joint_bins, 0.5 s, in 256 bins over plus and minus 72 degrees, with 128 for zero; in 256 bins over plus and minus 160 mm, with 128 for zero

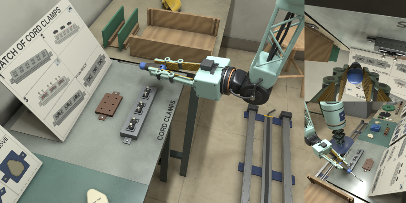R joints 69 64 110 122 75 -1, 604 -729 94, 96 -22 -19, 20 97 -11, 32. Torso joints 146. Camera 394 28 726, 21 -67 -71, -96 -29 0

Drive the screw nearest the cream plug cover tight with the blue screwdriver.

123 103 143 123 95 108 0 128
